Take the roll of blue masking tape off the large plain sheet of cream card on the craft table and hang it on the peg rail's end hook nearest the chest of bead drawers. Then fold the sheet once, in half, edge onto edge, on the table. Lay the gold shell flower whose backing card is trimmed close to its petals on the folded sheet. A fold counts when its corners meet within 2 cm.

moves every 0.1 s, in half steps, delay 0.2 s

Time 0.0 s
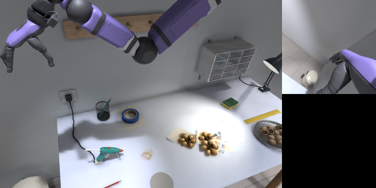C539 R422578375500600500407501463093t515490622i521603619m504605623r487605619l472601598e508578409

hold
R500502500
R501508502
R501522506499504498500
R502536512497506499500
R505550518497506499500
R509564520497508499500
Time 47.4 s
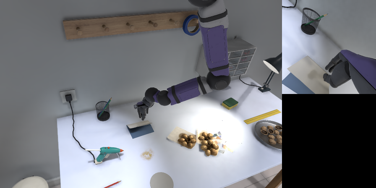C539 R512708454508598482460520589011t515534622i521560622m505561623r487561619l472562608e590614422

hold
hold
R501508498500502500500
R501518498
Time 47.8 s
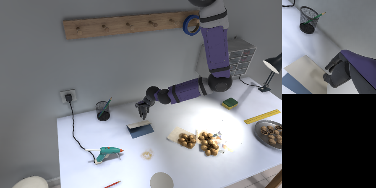C539 R513708455508598481460521589011t515534622i521560622m505561623r487561619l472562608e590614419

R502534496500504500500
R503544495500506500500
R503542493
R502534490
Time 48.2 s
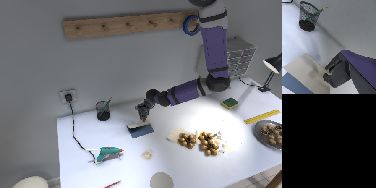C539 R513713454508598481462521590011t515534622i521560622m505561623r487561619l472562608e589615420

R505524489
R504516491i500501500m499500500
R503512493
R503510495
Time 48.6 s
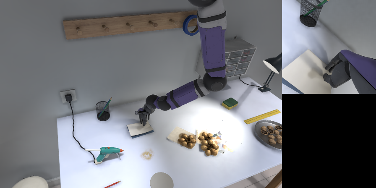C539 R514720453508598481463521591011t515534622i521559622m505561623r487561619l472562608e586616422

hold
R504506495499500497500i501503501
Ri501504501
Rm500502502
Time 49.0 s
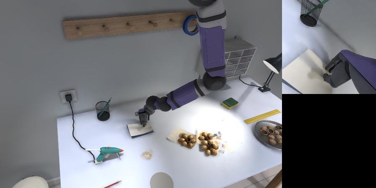C539 R514720452507598481463520591010t515534622i521559622m504559622r487561619l472562608e586616424

Rm500503502
Ri500505501
R502500496
R501492498m500504502
R494480499m500503501
R483468499
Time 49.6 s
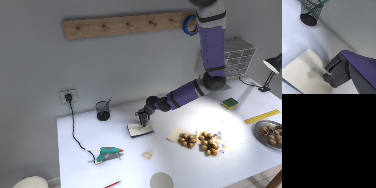C539 R514720452508598481463520591011t515534622i521560622m504560623r487561619l472562608e586616424

R468468494i501500500
R459478489498500499500i500498500m500498499
R460500490i500497500
R473522492
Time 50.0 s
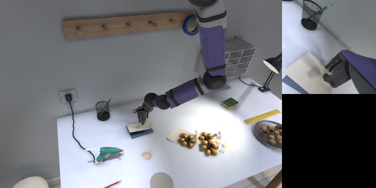C539 R511715451508598481463521591014t515534622i521563623m504563624r487561619l472562608e586616426

R488532492
R497530492
R503524493
R505518494
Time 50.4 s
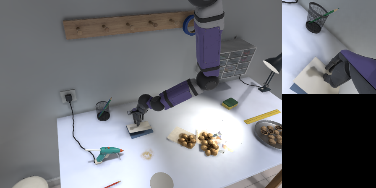C539 R505718449509598480464522591012t515534622i521561622m504561623r487561619l472562608e580618427

R503514493
R505514494i500503501
R505514494498500499500i500505501
R507512494i500506501m500504502
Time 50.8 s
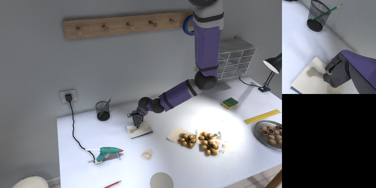C539 R504720448508598481464521591009t515534622i521557622m504558622r487561619l472562608e578618428

Ri500507501m500505502
Rm500506503
R506510496i500508502m500506503
R506504496m500507503r500501500
R504494497i500509502m500507503
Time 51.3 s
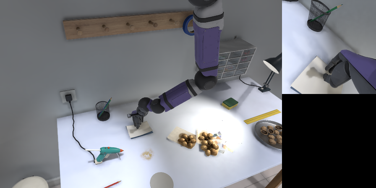C539 R504721448507598481464521591008t515534622i521558622m504558622r487561619l472562608e578618428

R492480498m500506502
R476470495
R458476491i500499500
R449494487i500495499m500497499
